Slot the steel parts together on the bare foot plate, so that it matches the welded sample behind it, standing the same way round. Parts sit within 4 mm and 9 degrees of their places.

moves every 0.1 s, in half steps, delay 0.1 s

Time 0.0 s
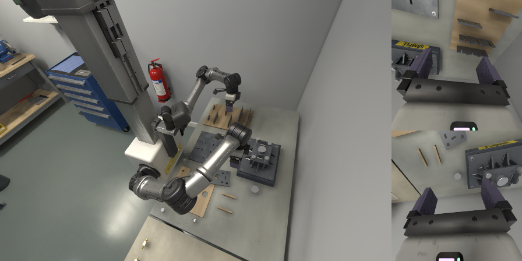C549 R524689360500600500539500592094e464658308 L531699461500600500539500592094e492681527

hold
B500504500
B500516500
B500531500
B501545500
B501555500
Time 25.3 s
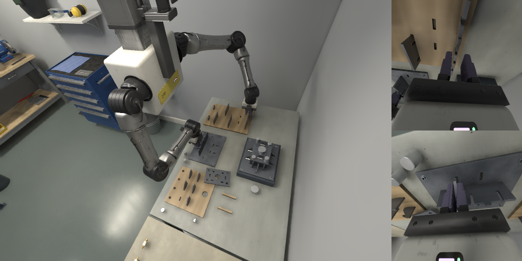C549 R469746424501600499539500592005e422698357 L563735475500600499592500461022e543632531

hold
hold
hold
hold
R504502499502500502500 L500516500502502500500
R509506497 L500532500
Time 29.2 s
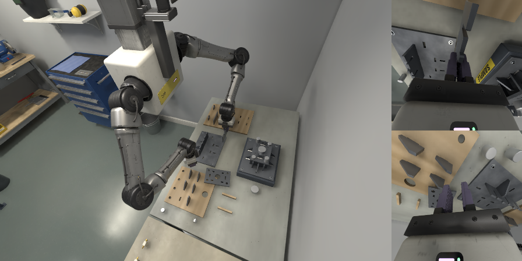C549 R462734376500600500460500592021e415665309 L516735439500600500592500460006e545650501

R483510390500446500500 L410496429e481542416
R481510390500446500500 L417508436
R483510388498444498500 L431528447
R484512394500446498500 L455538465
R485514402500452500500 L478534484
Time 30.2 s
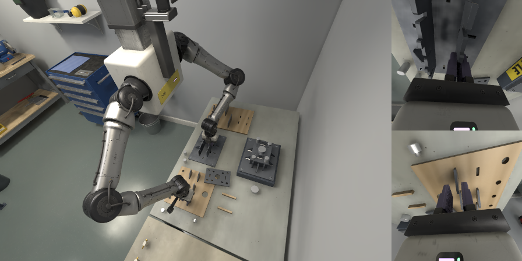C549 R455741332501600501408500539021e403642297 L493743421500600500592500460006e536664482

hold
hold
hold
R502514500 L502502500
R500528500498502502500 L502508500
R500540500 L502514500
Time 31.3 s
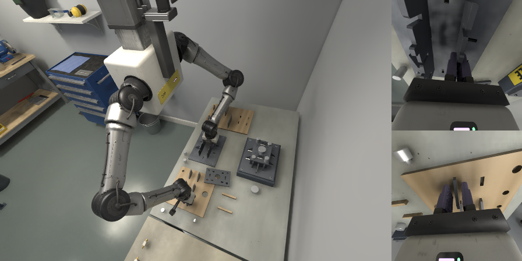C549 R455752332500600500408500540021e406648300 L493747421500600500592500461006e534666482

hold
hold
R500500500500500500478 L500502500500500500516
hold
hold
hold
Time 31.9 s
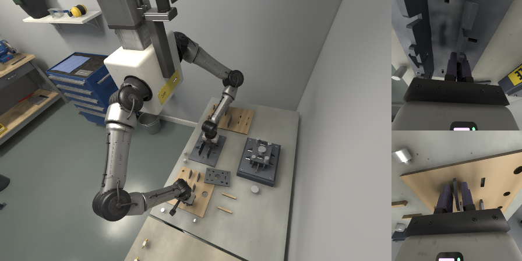C549 R455752332500600500409500540012e407649300 L493748421500600500592500461013e534666482

hold
hold
R500496500 L500496502
R500482500 L500484500
R502464502 L502466500
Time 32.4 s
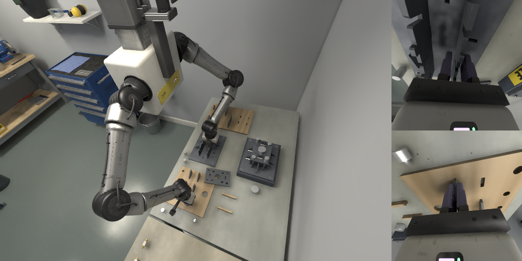C549 R455751332500600499408500540005e406648300 L493746421500600500592500461022e535665482

R503440519500508500500 L501440504e524468504
R508428542500518500500 L503422517
R515444573500530500500 L511438548
R519470596500540500500e526536512 L515470581
R519486610502546500500e537556522 L516496604
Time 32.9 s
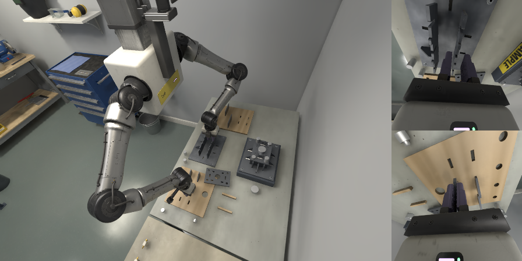C549 R457737346500600499419500558005e407648299 L495732430500600500592500461022e541657491

R521486609502546500500e538564530 L518506604
R520486606500546500500e538570538 L518510602
R520486606500546500500 L518512602
R519488608500546500500 L518512604
R520488606500546500500 L516512602
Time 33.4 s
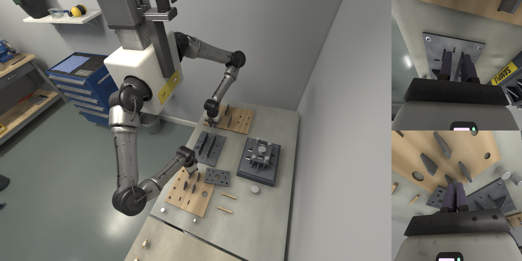C549 R463733374500600500450500586005e417666310 L500734457500600500592500461022e540651518

R520488606500546500500 L516512602e469476608
R520486606500544500500 L517512600500502500500e463472608
R519486608500544500500 L516514592e461474591
R520486606500546498500 L514516577e457482578
R518488604500546498500 L510520550
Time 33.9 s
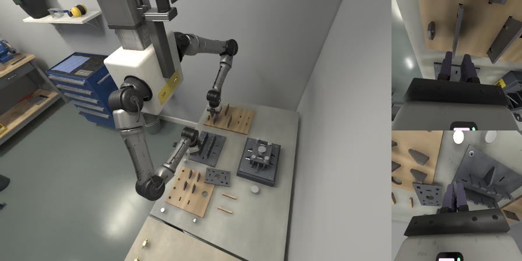C549 R468730403500600499489501599005e426686333 L504738482500600500592500460022e531645543

R518486606500544500500 L504520527
R522486605500544500500e527548612 L503512509
R522488605502544500500e523538611
R517502598502542500500e512530605
R515520585500536500500e504522592
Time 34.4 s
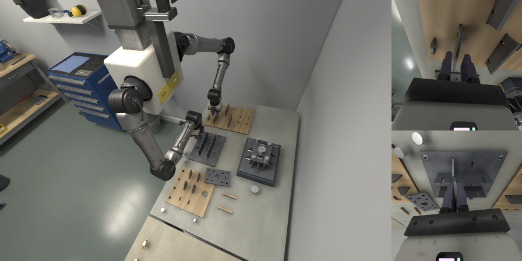C549 R473728430499600500529500596005e432698362 L505741486500600500592500460022e529645546

R510544554500522498500e495514556
R504562523500510498500e489506520 L500500498
R500570502e488502502
R500568498e490500498
R500552500
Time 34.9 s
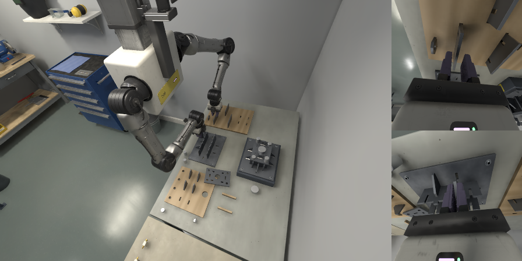C549 R475743437500600500540500592005e430700369 L505741485500600500592500460022e529645546

R498536500
R498518498
hold
hold
hold
hold
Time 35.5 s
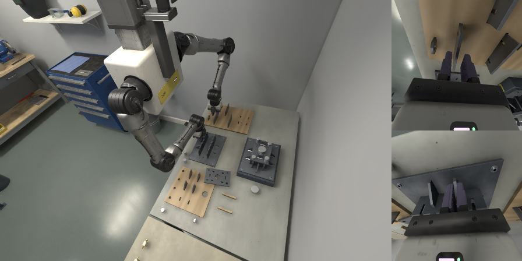C549 R474748437500600500539500592005e429700369 L505741485500600500592500460022e529645546

R504502499 L500512500
R509506495500502502500 L500524500
R509508497 L500534498
R504510499 L500538500
R500512500 L500530500
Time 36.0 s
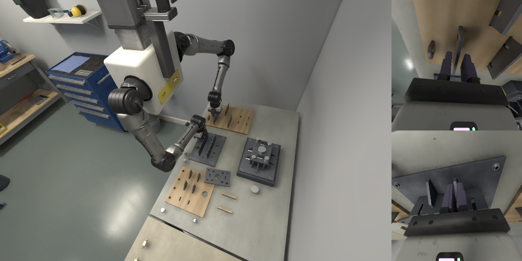C549 R476750437499600500540501592005e430700370 L505747485500600500592500460022e529648543

R498514500 L500520502
R500512500
R500510500 L500502500
hold
R500502500
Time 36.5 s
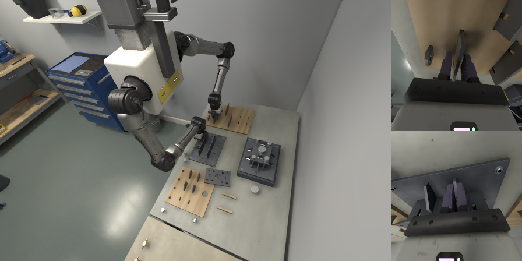C549 R475753437499600500540501592005e429700370 L505750485500600500592500460022e529650542

hold
hold
R500500500502500500516 L500500500500498500478
hold
R500500500
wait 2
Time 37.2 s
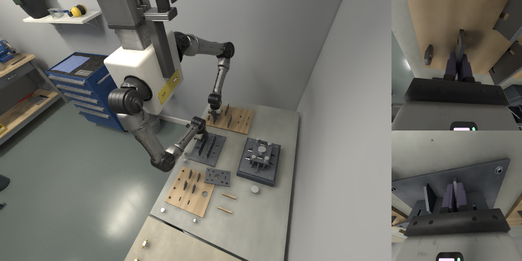C549 R476753437499600501540500592013e429700370 L505750485500600500592500461006e528650542

hold
hold
hold
R500492500 L500492500
R500476500 L500476500
R500450500 L498452489500496500500
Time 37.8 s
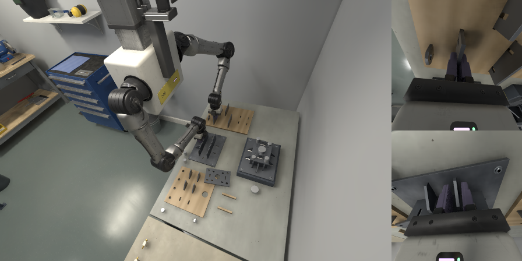C549 R475750437499600501540500592021e429700370 L505748485500600500592500461006e528649543

R502420500e513498492 L492428474500484500500
R497412483498490500500e516494476 L484428449500470502500
R487424455498476500500e512488449 L476448421500454500500
R475454425498460500500 L469470402500444500500
R468484406500450500500 L466478395500440500500e510562423
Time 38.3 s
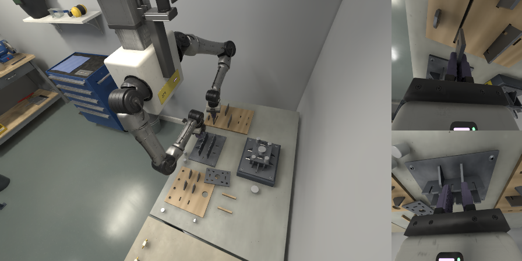C549 R473732429500600500525500597021e432697359 L500733470500600500600500492006e531652537

R468504398500444502500 L466478397500440500500e505562418
R470510398500444502500 L467478400498440500500e497562415
R470510398498444500500 L467478400498440500500e489562413
R468510398500444500500 L467478400500440500500e483560412
R468510398500444500500 L467478400500440500500e476558409
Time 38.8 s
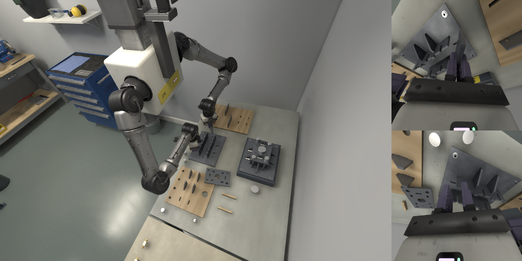C549 R465734402500600500474500597021e427684330 L491728444500600500589500545006e529669515

R468510398500444500500 L468478398500440500500e470554408
R467510400500444500500 L467478400500440500500e464552407
R468510398500444500500 L467478400498440500500e458548406
R470508398500444500500 L470490408498444500500e455542416
R470508398500444500500 L474512423500454500500
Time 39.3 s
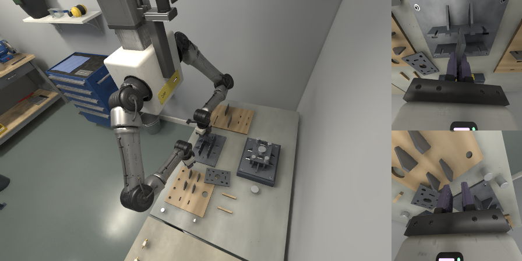C549 R456736375500600500430500571021e417664308 L483723417500600500553500585006e519682491

R471510404500448500500 L482526447500468500500
R471514412500452500500 L492530474500484500500
R480518436500464500500 L499522496
R490520464500478500500 L502510502
R494518485500490500500
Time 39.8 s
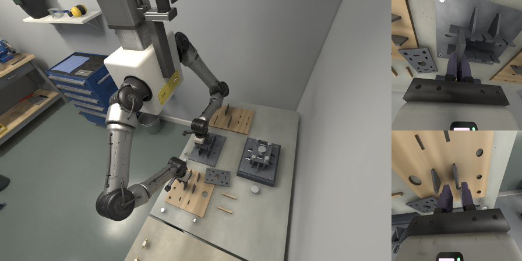C549 R450740355500600500409500541021e409650300 L480729410500600500539500592006e513686485

R499508494
hold
hold
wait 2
R500514500 L500508500498500500500
R500530500 L502516500
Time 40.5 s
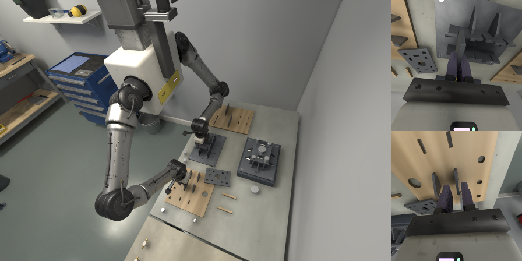C549 R450741355500600500408500540021e409650300 L480729410500600500540500592006e513686485

R500542502 L500520502
R500544502 L500518500
R500536500 L500522500
R500522500 L500526500
R500510500 L500528500
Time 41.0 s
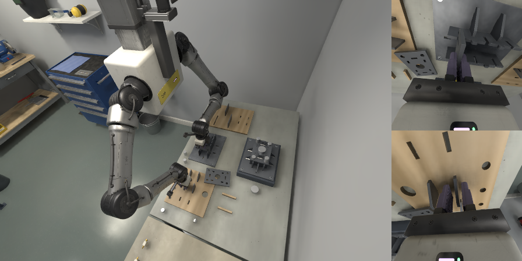C549 R450751355500600500408500540021e411655303 L481735410500600499540501592006e512687486

L500526500500500498500
L500524498
L500524500e498500498
L500524500
L500526500
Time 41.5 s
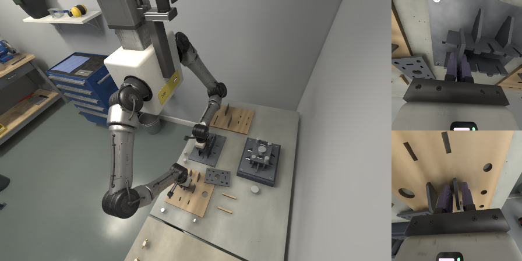C549 R450752355500600500408500540021e411656303 L481742410501600500540500592006e510688486

L498524500
L500518500
L500510500
hold
hold
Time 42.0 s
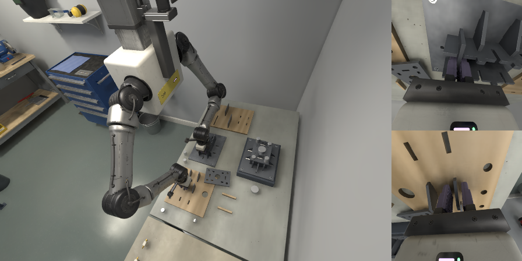C549 R450752355500600500408500540021e411656303 L481747410501600500540500592006e509689486

R498500500500500500478 L500502500500500500516
hold
R500500500
hold
L500500500
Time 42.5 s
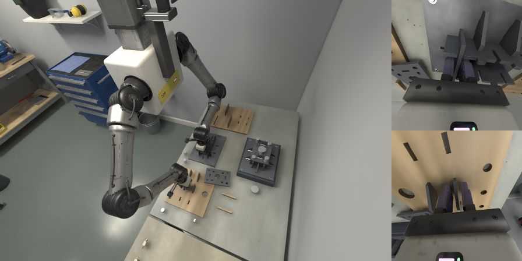C549 R450752355500600500408500540012e411656303 L481747410500600500540500592022e509689486

hold
hold
hold
R500490500 L500490500
R500474500 L500474500
R509452509500492500500 L503448505500502500500
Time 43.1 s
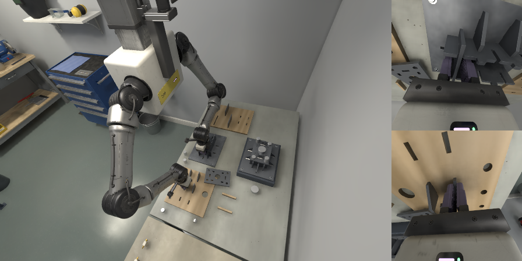C549 R450751355500600500408500540005e410654303 L481746410501600500540500592022e509688486

R524434526500478500500 L508424513500506500500e531480509
R545434550500460500500e549498498 L520428538500518500500e546472530
R562454571500444500500e581520513 L538458569500532500500e553464561
R570472582500436500500 L546488594502542500500e553456585
R571478586500434500500 L549502603502546500500e550450593
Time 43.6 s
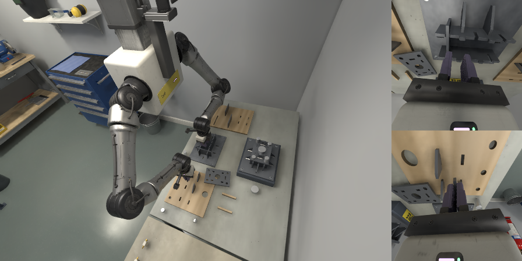C549 R460737366500600500400500508005e425656304 L486732420501600499554501584022e520681498

R572478582500434500500 L549506599500546500500e544446596
R572478580500434500500 L551506597500546500500
R572478582500434500500 L551508597502546500500
R570478582500436500500 L549508599502546500500
R570476582500436500500 L549508599500546500500
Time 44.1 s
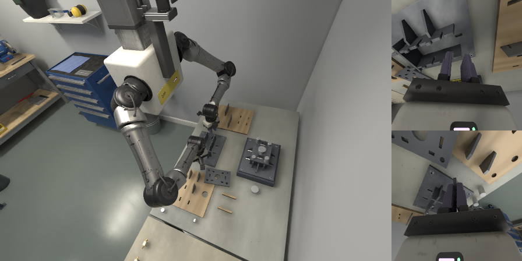C549 R479731388500600500414500449005e454661317 L499733446500600500584500554022e529665523

R572476582500434500500 L549508599500546500500e511430585
R569488578500436500500 L549508597500546500500e506428578
R564504571500442500500 L549506597500546500500
R546528554500456500500 L547506599502546500500
R524552530500476500500 L549508599502548500500
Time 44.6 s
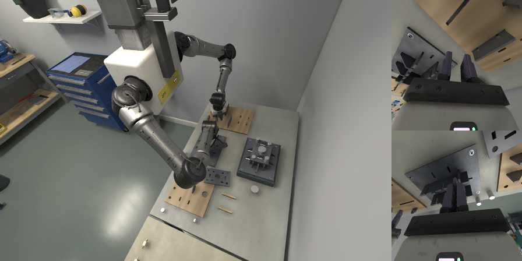C549 R497729408500600500454500411005e477659334 L512735472500600499599500514022e529647544

R507568509 L550508595500548500500
R500572500 L548508595500546500500
R498562500 L546508592500544500500
R500544500500500498500 L543510588500540500500
R500526498 L534514566500532500500e488472522
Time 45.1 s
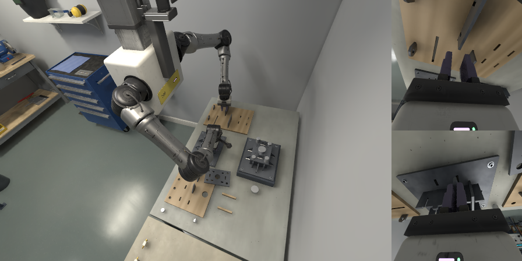C549 R498745411500600500460500408005e475666340 L525737498500600500596500473022e523634558

L520518540502520500500e499488506
R500502498 L510516516500510500500e505498497
Le503502496
hold
L500500500
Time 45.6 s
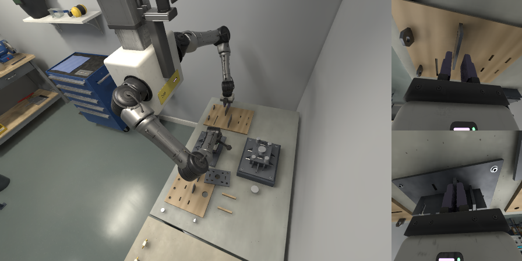C549 R498748411500600500460500408005e475667341 L529741505500600499592500460022e523632558

hold
hold
R494502501 L500512500
R489506504 L500526500502500498500
R491510503 L498536500
R498512502 L500538500
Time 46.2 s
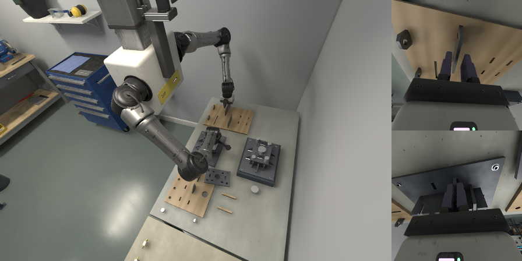C549 R497749411500600500460500408005e474668341 L528745505500600501592500460022e524635556

R502512500 L500530500
R500512500 L500518500
R500512500 L500508500
R502512500
hold
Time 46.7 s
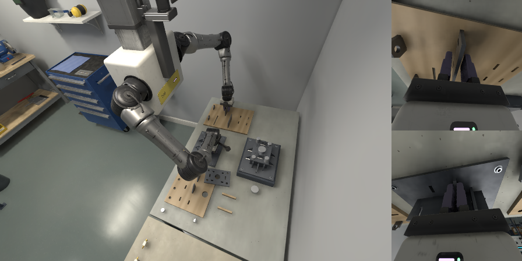C549 R497752411500600500460500408005e473669342 L528750505500600500592500460022e525638554

hold
hold
R500500500500500500512 L500500500500500500478
hold
hold
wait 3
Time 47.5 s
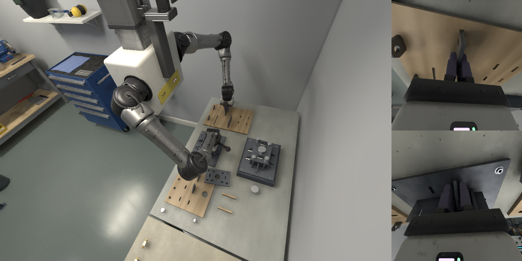C549 R497752411500600500460500408017e473669342 L528750505500600500592500460006e525638554

hold
hold
R500490500 L500490500
R500472500 L500472500
R502444500 L496450487500490500500
R500414498 L485432467500476500500
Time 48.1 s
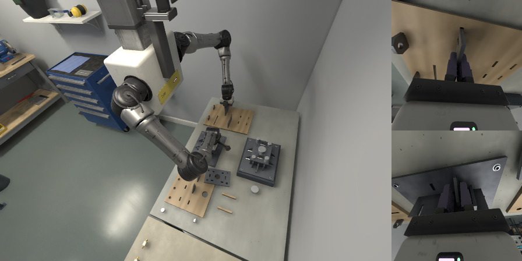C549 R497746411500600500460500408017e474667340 L528744505500600501593500463006e524636556

R490410476500514500500 L469432440500462500500
R470432445500538500500 L456454418500446500500
R454466418500558500500 L447474402500438502500e525540455
R446494404500568500500 L445482398500436502500
R445510400500572500500 L449480399500434500500
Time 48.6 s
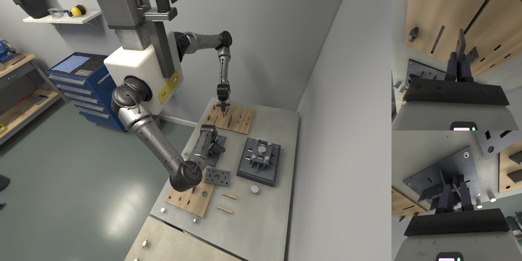C549 R489732396501600500430501429017e463661323 L517733483500600501600500510006e527641550

R443514400500574500500e394490429 L447480402500434500500
R441514400500574500500e393482434 L447480402500434500500
R443514398500572502500 L449480401500434500500
R445514400500572500500 L449480401500434500500
R445514400500572500500 L447480400498434500500
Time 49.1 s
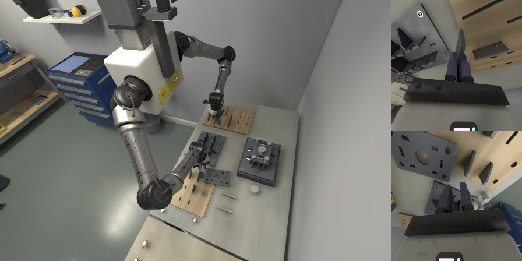C549 R474735370500600500401500488017e434657306 L503728457499600501576500565006e529659531

R446514404500570500500 L450486405498436500500e487570413
R451516411500566500500 L455494414500440500500e483564414
R462518431500550500500 L466504434500456500500e478550434
R476520458500530500500 L480516462500476500500e479532464
R491518482500514500500 L494518487500490500500e488514486
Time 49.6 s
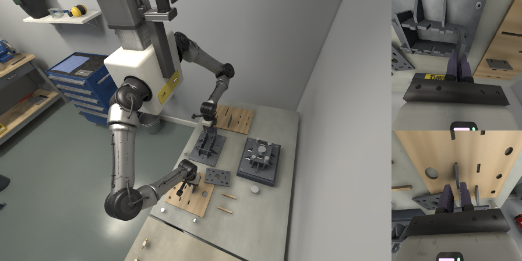C549 R463740350500600500407500538017e415650300 L493728438499600500541500591006e524674513

R499510496
hold
hold
hold
hold
R500514500 L500508500
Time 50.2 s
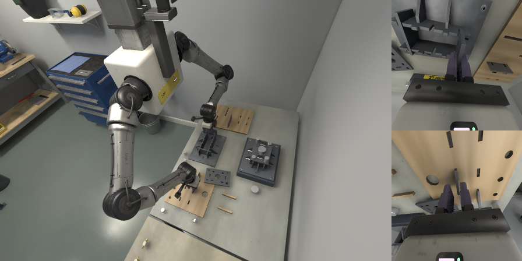C549 R462741349500600500408500539017e415650300 L493729438499600500540500592006e524675513

R500528500 L500516502
R500542502 L500520502
R500544502 L500520500
R500536500 L500522500
R500522498 L500526500
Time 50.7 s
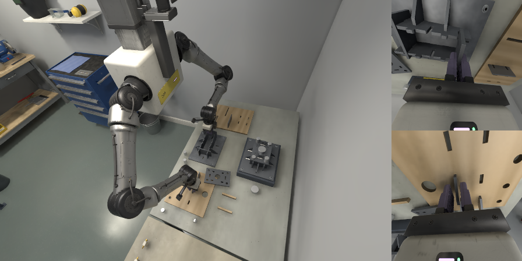C549 R462751349500600500408500539017e417655303 L493734438499600500540500592006e522676513

R500510500 L500528500
R500504500 L500526500
L500524500
L500524500
L500526500
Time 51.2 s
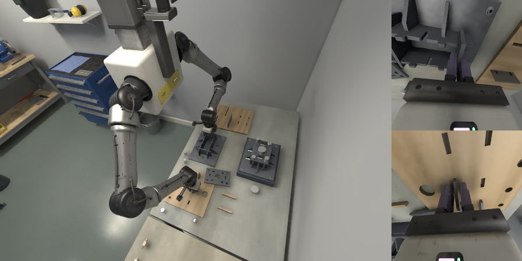C549 R462752349500600500408500539017e417656303 L493742438499600500540500592006e520678513

L500526500e497504495
L500522500e499504494
L500518500e499504496
L500510500
hold
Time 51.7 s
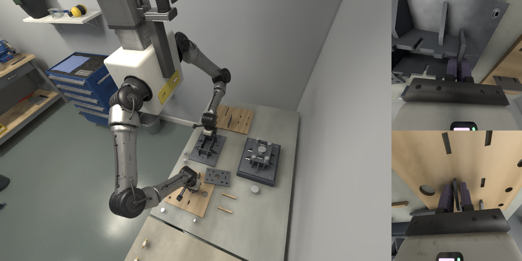C549 R462752349500600500408500539017e417656303 L492747438499600500540500592006e519679512

hold
R500500500500500500482 L500502500500500500516
hold
hold
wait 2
L500500500
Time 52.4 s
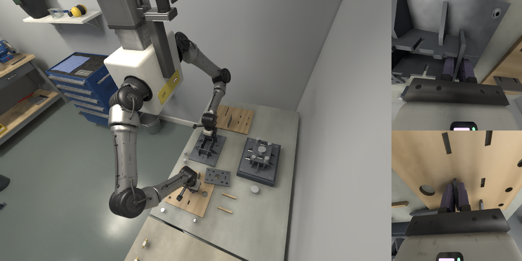C549 R462752349500600500408500539006e417656303 L492748438499600500540500592022e519679512

hold
hold
R500490500 L500492500
R500472500 L500476500
R505448507500496500500 L506452503500504500500
R513424520502488500500 L513426510500512500500
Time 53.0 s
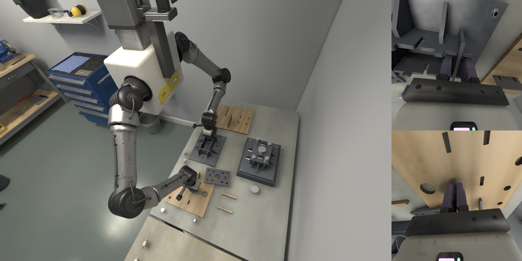C549 R462748349500600499408500539005e416653302 L492744438499600500540500592022e521678513

R527424545502474500500e530482493 L528430527500532500500
R543448574500456500500 L549462548500558500500
R554474594500446500500 L565492565500576500500e549426550
R555484600500442500500 L570504572500582500500e543424551
R555484598500442500500 L570508568500582500500e533426550
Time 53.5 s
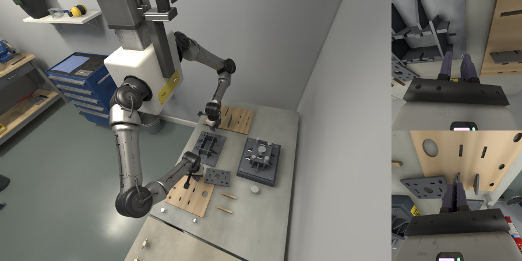C549 R472734366500600500400500506005e432656305 L504733449500600500576500564022e532662524

R554484596500442500500 L569512566500582500500
R553486598500442500500 L568512568500582500500
R553486598500442500500 L568512567500584500500
R555484598500442500500 L565512563500580500500
R556484596500442500500 L560514558500572500500e510452524
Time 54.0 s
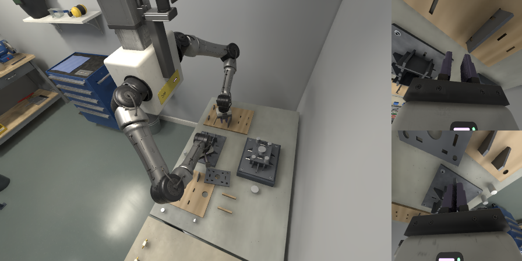C549 R486731392500600500411500454005e459662321 L522736466500600500600500495022e536646535

R554484596500442500500 L546518544500554500500
R553484598500442500500 L528520527500534500500
R552492593500444500500 L510516512500516500500
R549506587500448500500
R538526567500460498500
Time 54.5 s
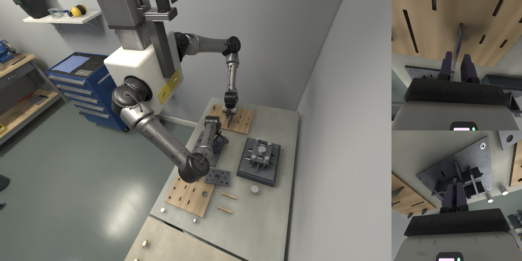C549 R501728417500600500447500415005e481661343 L530741475500600500592500460022e537642537

R520552540500478498500 L500500500
R506570513500492500500
R500574502502498500500
R500562498
R500546500
